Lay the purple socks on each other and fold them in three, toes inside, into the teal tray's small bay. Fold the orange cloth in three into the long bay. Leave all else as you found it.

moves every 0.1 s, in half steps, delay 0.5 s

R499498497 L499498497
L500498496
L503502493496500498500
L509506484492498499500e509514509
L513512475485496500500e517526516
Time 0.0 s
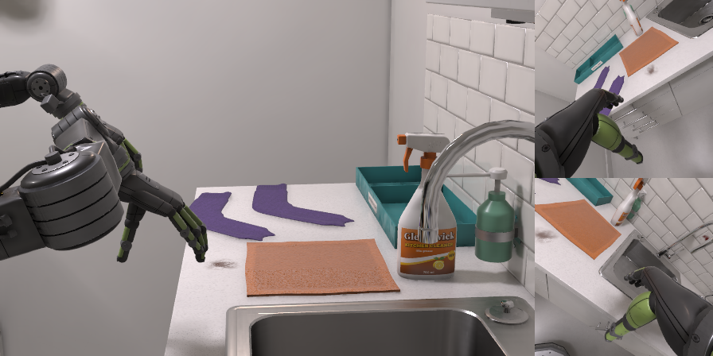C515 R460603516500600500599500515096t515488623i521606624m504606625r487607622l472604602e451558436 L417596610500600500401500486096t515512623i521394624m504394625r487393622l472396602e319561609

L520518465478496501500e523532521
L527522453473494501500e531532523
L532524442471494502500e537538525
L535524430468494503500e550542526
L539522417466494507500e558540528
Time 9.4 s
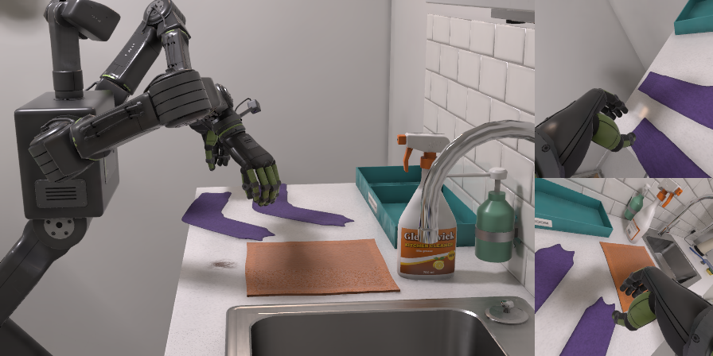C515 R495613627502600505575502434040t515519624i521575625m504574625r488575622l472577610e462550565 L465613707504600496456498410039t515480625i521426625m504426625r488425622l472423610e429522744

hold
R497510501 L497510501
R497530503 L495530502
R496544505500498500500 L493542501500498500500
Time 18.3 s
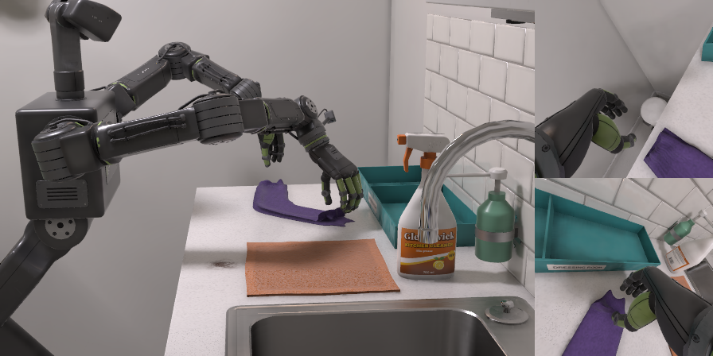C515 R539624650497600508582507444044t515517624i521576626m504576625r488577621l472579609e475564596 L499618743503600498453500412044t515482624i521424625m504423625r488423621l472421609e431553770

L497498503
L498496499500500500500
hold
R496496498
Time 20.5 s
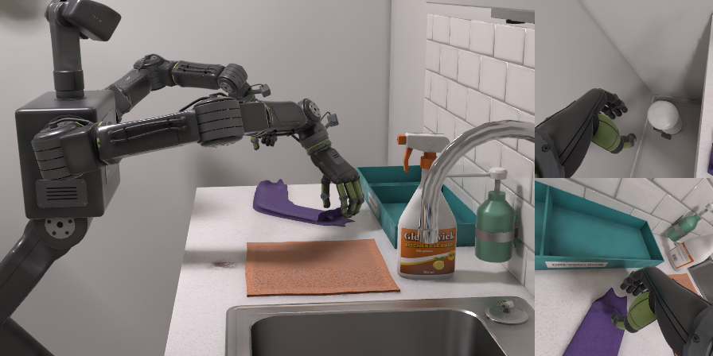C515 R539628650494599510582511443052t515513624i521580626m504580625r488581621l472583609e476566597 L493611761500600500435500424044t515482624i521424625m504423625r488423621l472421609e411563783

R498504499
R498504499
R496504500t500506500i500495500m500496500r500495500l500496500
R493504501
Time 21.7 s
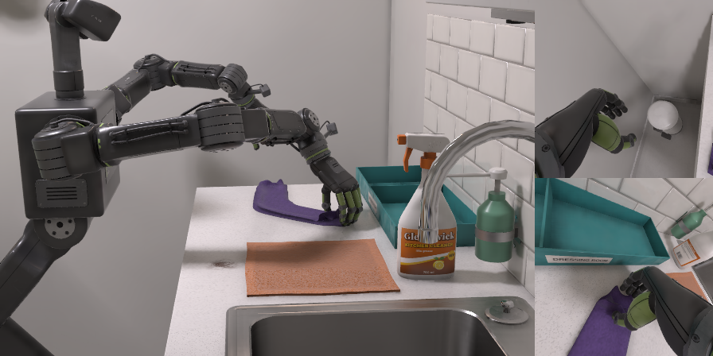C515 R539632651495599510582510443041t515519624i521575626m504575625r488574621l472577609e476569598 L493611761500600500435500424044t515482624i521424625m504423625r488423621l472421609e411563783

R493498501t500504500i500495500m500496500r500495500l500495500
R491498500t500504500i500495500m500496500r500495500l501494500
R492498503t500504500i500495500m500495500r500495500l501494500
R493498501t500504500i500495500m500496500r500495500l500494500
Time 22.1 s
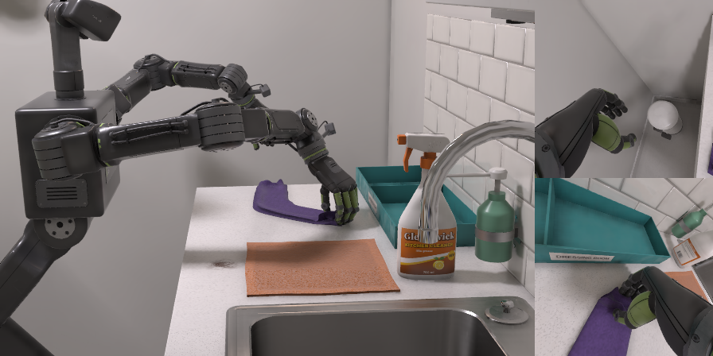C515 R538632652494599510582510443030t515524624i521567625m504569625r488568621l472572609e476568598 L493611761500600500435500424044t515482624i521424625m504423625r488423621l472421609e411563783

R493498501t500504500i500495500m500495500r500495500l500494500
R494496499t500504500i500494500m500495500r500495500l500494500
R493496501t500504500i500494500m500495500r500495500l500494500
R493498501t500505500i500493499m500495500r500495500l500494500
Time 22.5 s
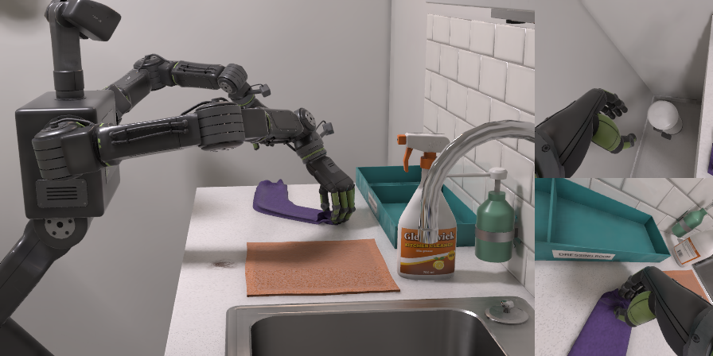C515 R536632653494599510582510443020t515528624i521562625m504565625r488561622l472565609e476568598 L493611761500600500435500424044t515482624i521424625m504423625r488423621l472421609e411563783

R493498501t500505500i500493498m500495500r500495500l500494500
R493500501t500506500i500493498m500495500r500495500
Rt500507500m500494500
R496500500t500503499m500494499
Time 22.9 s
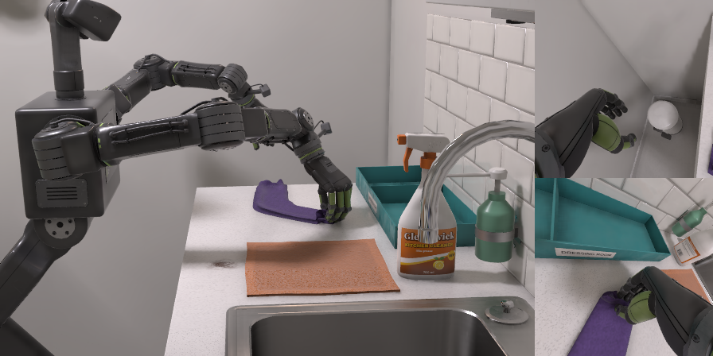C515 R535632654494599510582510443008t515533624i521555626m504558625r488554622l472556610e476568598 L493611761500600500435500424044t515482624i521424625m504423625r488423621l472421609e411563783

Rt501509498i499495499m501497499
Rt502516495i498492497m501495497
Rt502523493i498489496m501494497l500499500
R498498499t503525491i498488495m501493496
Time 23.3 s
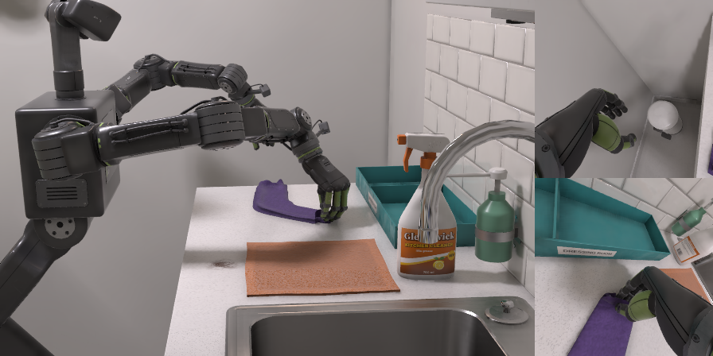C515 R534632654494599510582510443003t515535625i522552626m504554626r488549622l472550610e476568598 L493611761500600500435500424044t515482624i521424625m504423625r488423621l472421609e411563783

R496490500502502501500
R492476503503506499500
R488458508501508498500m500492496
R481446513501510498500
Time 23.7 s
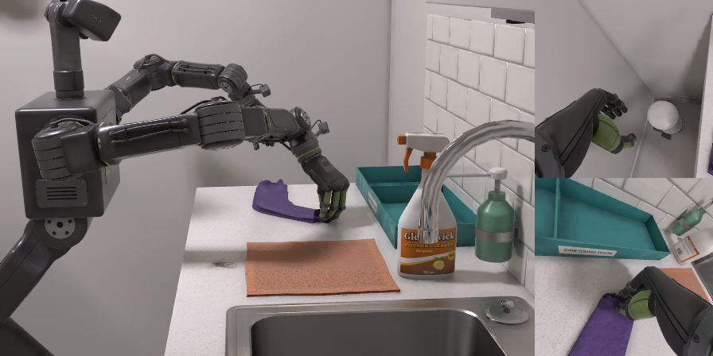C515 R534632654494599510582510443002t514535626i522551626m504552627r488547622l472550610e476568598 L493611761500600500435500424044t515482624i521424625m504423625r488423621l472421609e411563783

R473442521502514496500
R465448528503518497500
R460456537503522497500
R452468544502524496500
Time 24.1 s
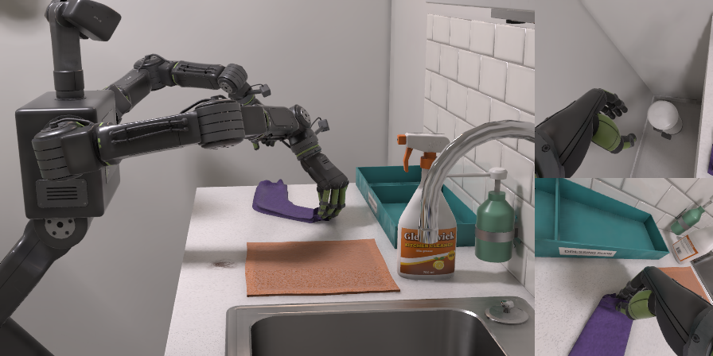C515 R533629655495599511580511441001t514536626i521552626m505553627r488547622l472549610e476565599 L493612761500600500435500424044t515482624i521424625m504423625r488423621l472421609e411563783

R446484548502524496500
R446502548502522496500
R450518543502520496500e502532545
R454532539502516496500
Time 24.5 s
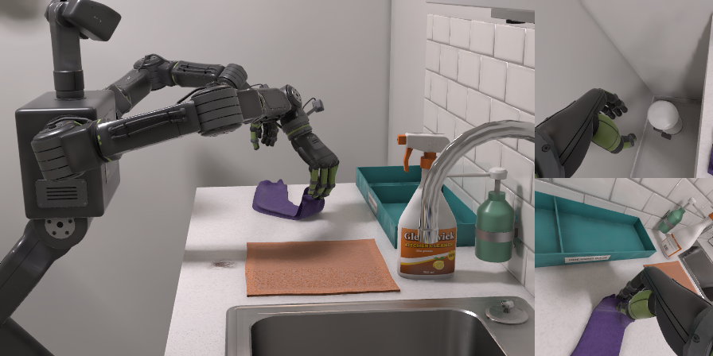C515 R528618660498599513574510434001t514536626i521552626m504553627r488547622l472549610e474561602 L493611761500600500435500424044t515482624i521424625m504423625r488423621l472421609e411563783

R465542530501510498500
R474540524501506498500t504522492i499489495m501493496r500501500l500501500
R479532517t503511496i500498499m500501498r499508501l499509501
R484524512502502501500t502496499i501512501m500511500r500513501l498516501
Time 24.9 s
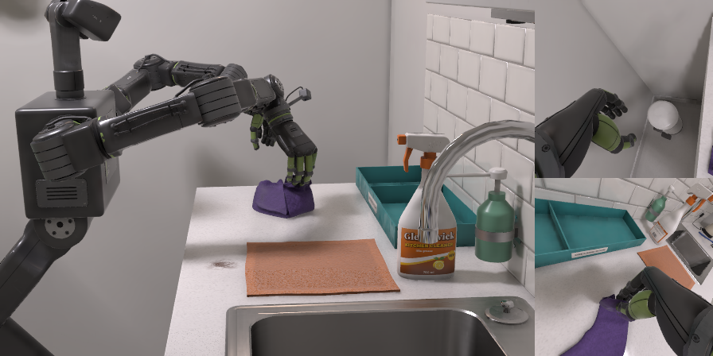C515 R517615671504599514561509422001t513536625i521552626m504553627r488547622l472549610e473558611 L493611762500600500435500424044t515482624i521424625m504423625r488423621l472421609e411563783

R489512506t502488499i500510499m500511499r500522501l500521500
R491504505500500500500t501486500i500513499m500513499r500515500l501514499
R489498510500496500500t500491500i500509499m500507499r500508499l502506499
R485498519500492500500t500497500m500503500l501501499
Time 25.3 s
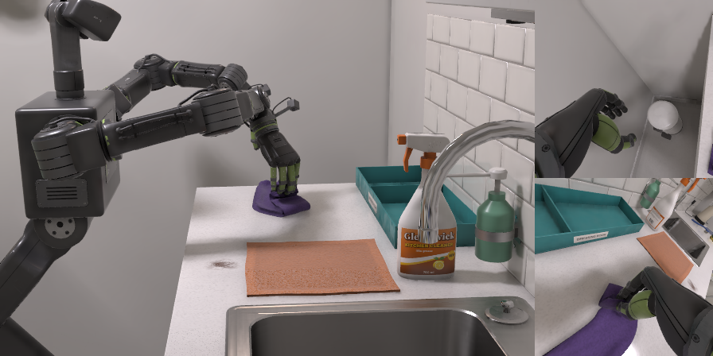C515 R510623678507599515554509416001t513536625i521552626m504553627r488547622l472549610e473565618 L493611761500600500435500424044t515482624i521424625m504423625r488423621l472421609e411563783

R478496530500488500500
R475494537500484500500
R472486538499480497500
R476472529495480496500i500499500
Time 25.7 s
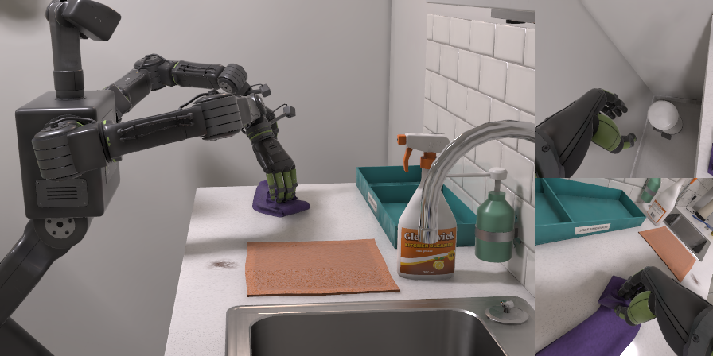C515 R507627681507599515554509416025t515526624i521565625m504567625r487569623l472570610e473567621 L493611761500600500435500424044t515482624i521424625m504423625r488423621l472421609e411563783

R483450514494480495500
R492438488492478492500t500498500i500503500m500503500r500503500l500503500
R496446455494476495500i500503500
R500458426495474498500t500498500l500503500 L500498489500496500500
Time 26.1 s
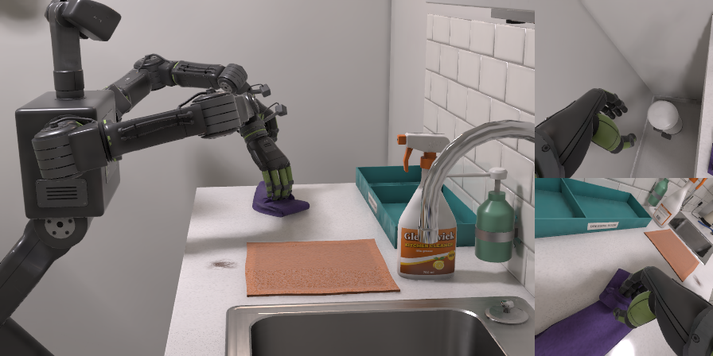C515 R503627688505599515561509421029t515525624i521569625m504569625r487569622l472570609e472567625 L493611761500600500435500424044t515482624i521424625m504423625r488423621l472421609e411563783

R503470405496472500500 L502498475500488500500
R504478392495470502500 L505500454497476501500
R502482392497468503500 L509502425494462499500
R501482391497470503500 L512504405494452499500e589462443
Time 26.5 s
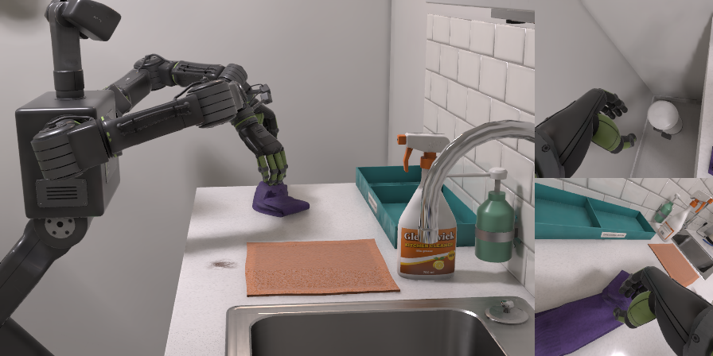C515 R500618691507599512573503432030t515524624i521569625m504569625r487570622l472571609e470561626 L493612762500600500435500424044t515482624i521424625m504423625r488423621l472421609e411563783

R501480391495470502500 L513506396494446499500e598464428
R502480393495470502500 L512508400495446498500e591478424
R502480393495470502500 L509514410493452497500e577492431
R501480395495470502500 L506520433495462498500
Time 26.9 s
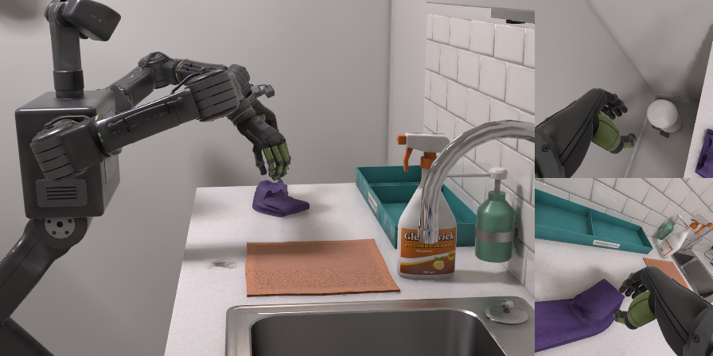C515 R501611672506599509586500449034t515523624i521571625m504572625r487572622l472574609e472554603 L494612756500600499443499418044t515482624i521424625m504423625r488423621l472421609e417560780

R501480395493468501500 L505526460496478498500
R501482395494470499500 L501526483498492499500
R501482400496472500500 L498516495
R500484412496474500500 L497506501
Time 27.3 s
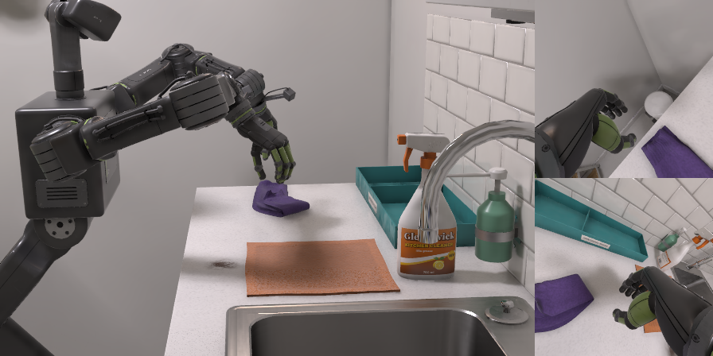C515 R501607648502600507595500470034t515523624i521571625m504572625r487572622l472574609e468553575 L497614734502600494479495402044t515482624i521424625m504423625r488423621l472421609e437553766

R499488438496480500500 L499502502501500498500
R499492462497488501500 L499500502
hold
hold
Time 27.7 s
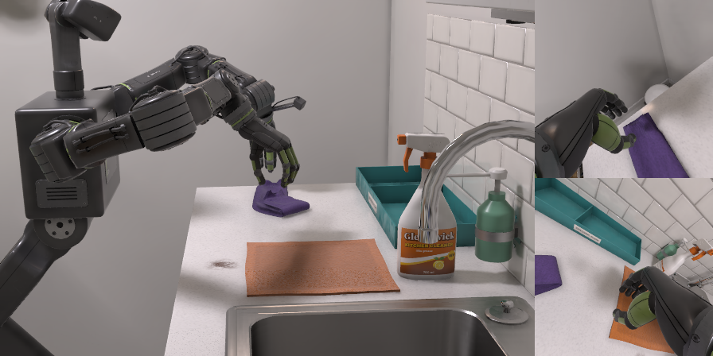C515 R502603624500600503600500493034t515523624i521571625m504572625r487572622l472574609e455557550 L499620724504600492497492400044t515482624i521424625m504423625r488423621l472421609e446555758

hold
R497498501
hold
hold
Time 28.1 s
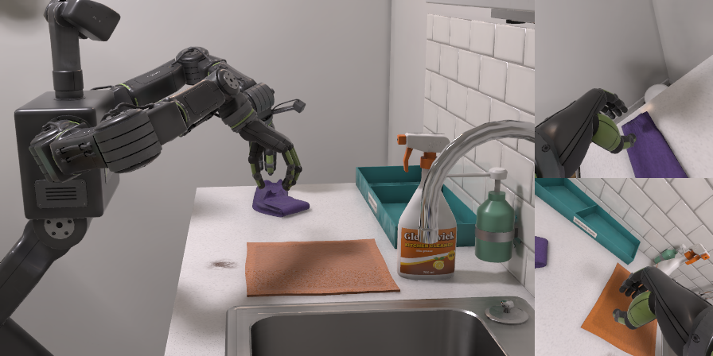C515 R503601609499600501600501508034t515523624i521571625m504572625r487572622l472574609e444563538 L499621724505600492497493400044t515482624i521424625m504423625r488423621l472421609e446555758

L497498503
R498498504
hold
L499498502
hold
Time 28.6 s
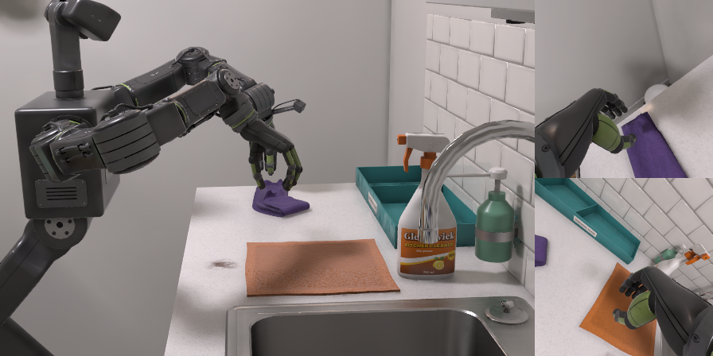C515 R503601609499600500600501508034t515523624i521571625m504572625r487572622l472574609e444563538 L499621724505600492497493400044t515482624i521424625m504423625r488423621l472421609e446555758

hold
L497510501
L499524502
L501532503
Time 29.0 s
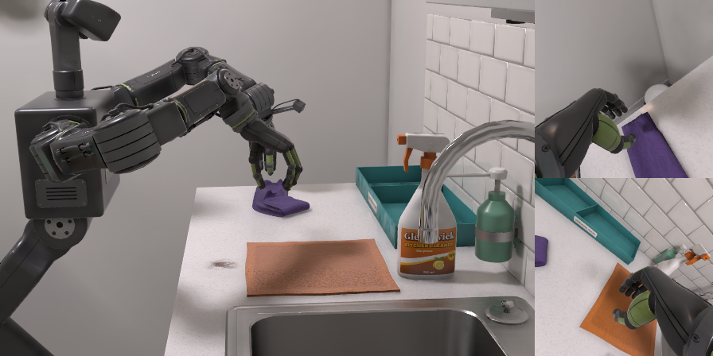C515 R503601609499600500600501508034t515523624i521571625m504572625r487572622l472574609e444562538 L499621725505600492497493400044t515482624i521424625m504423625r488423621l472421609e446555758

L502530501
L502524501498498499500
L499518502
L497510501500500500500
L498506499
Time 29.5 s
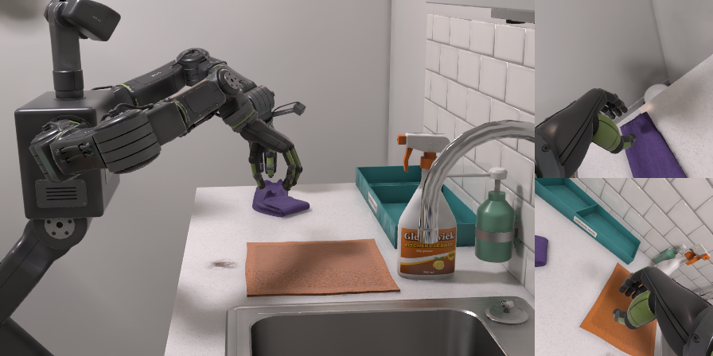C515 R503601609499600500600501508034t515523624i521571625m504572625r487572622l472574609e444562538 L499623725505600492497493400044t515482624i521424625m504423625r488423621l472421609e446557758

L498506499
L498504499
L498504499
L498506499t500497500i500503500m500503500r500503500l500504500
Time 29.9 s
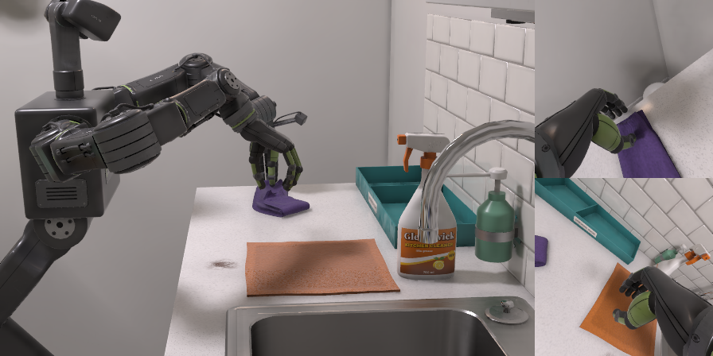C515 R503601609499600500600501508034t515523624i521571625m504572625r487572622l472574609e444562538 L499630725505600492498492400044t515482624i521424625m504423625r488423621l472421609e448560758

L499504497t500495501i500504501m500504501r500505500l500506500
L498504495i500504501l500506500
L499502493t500496500i500505500m500504501r500504500l500506500
L497504492t500494499i500507499m500505500r500504500l500505500
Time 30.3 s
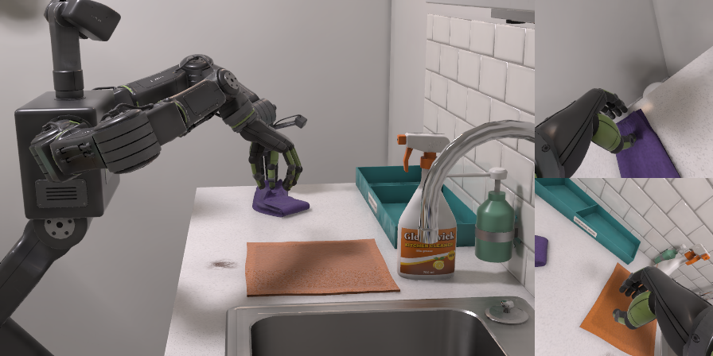C515 R503601609499600500600501508034t515523624i521571625m504572625r487572622l472574609e444562538 L499631725505600492498492400044t515482624i521424625m504423625r488423621l472421609e448561758

L497504492i500507499m500505500r500504500l500505500
L497502492t500496500i500505500m500504500r500504500l501505500
L497502492t500497500i500504500m500504500r500504500l501505500
L499502493t500497500i500504500m500504500r500504500l500505500
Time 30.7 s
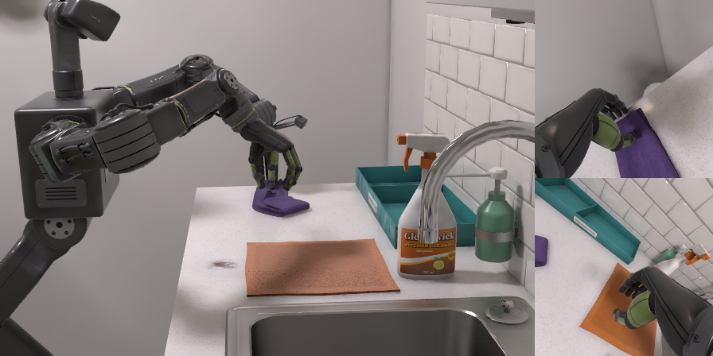C515 R503601609499600500600501508034t515523624i521571625m504572625r487572622l472574609e444562538 L500631725505600493498493400038t515479625i521427626m504426625r488427621l472427609e448561758

L499504493t500497500i500504500m500504500r500504500l500504500
L497502492t500497500i500504500m500504500r500504500l500505500
L497502492i500504500r500504500l500505500
L496504494t500498501i500505500m500504501r500504500l500505500
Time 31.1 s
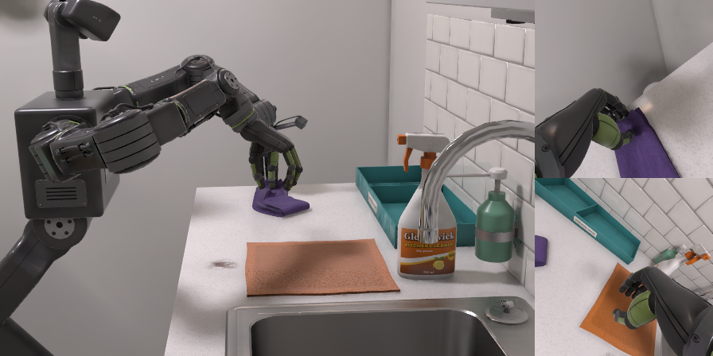C515 R503601609499600500600501508034t515523624i521571625m504572625r487572622l472574609e444562538 L500631723505600492498492400026t515474624i521434625m504431625r488432621l472433609e449561757

L496504494t500498501i500505500m500504501r500504500l500505500
L497504492t500498501i500505500m500504501r500504500l500505500
L497504492t500496500i500506500m500505500r500504500l500505500
L497506492t500495500i500507500m500506500r500505500l500505500
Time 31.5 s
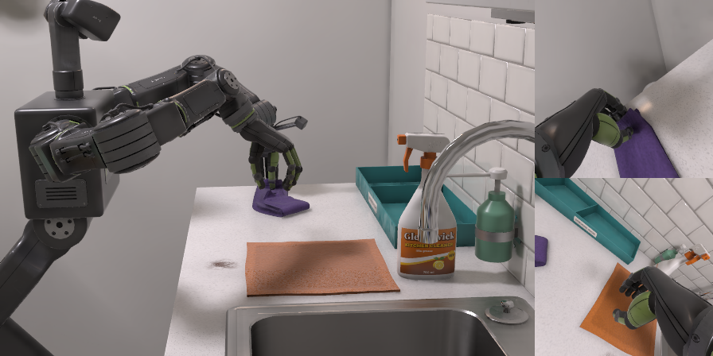C515 R503601609499600500600501508034t515523624i521571625m504572625r487572622l472574609e444562538 L500631721505600492498492400016t515469624i521439625m504436625r488437621l472439609e450561756

Lt500495500i500508499m500506500r500505500
Lt500495500i500508498m500506500r500505500
L496506498t501499499i499505498m500507499r500505500
Lm500508499r500505500
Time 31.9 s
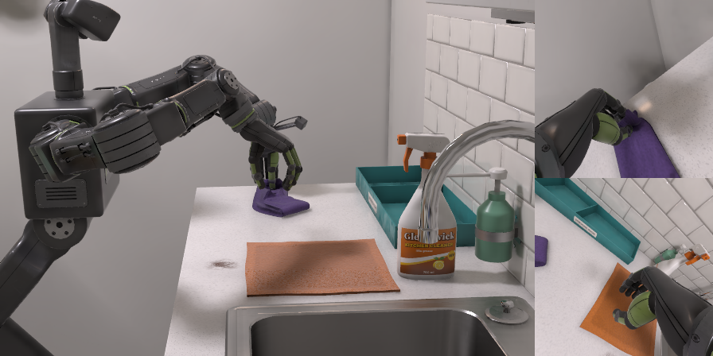C515 R503601609499600500600501508034t515523624i521571625m504572625r487572622l472574609e444562538 L500631720505600492498492400009t515466624i521443626m504440626r488442621l472446609e450561755

L500498500500500500500t501495499i499504499r500504500
L499494497t502486497i500506498m500503498
L497492492t502478494i499508497m500504496
L496476485t503474492i499511496m501505496
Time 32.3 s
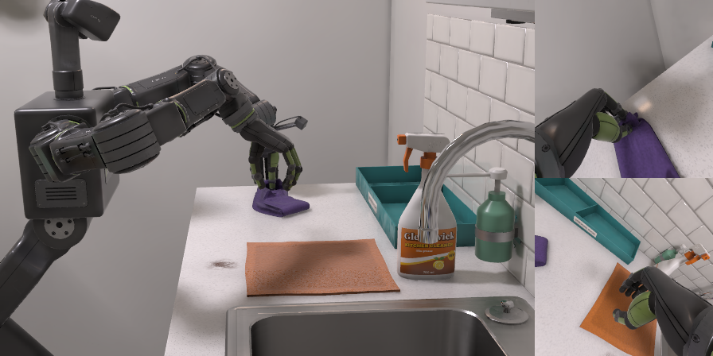C515 R503601609499600500600501508034t515523624i521571625m504572625r487572622l472574609e444562538 L500631719505600492498492400004t514464625i522447627m504444627r488448622l472451609e451561755

L499456482498500499500
L502444477
L501444472i498513495m500507497e501456472
L506448463498502499500e504450462
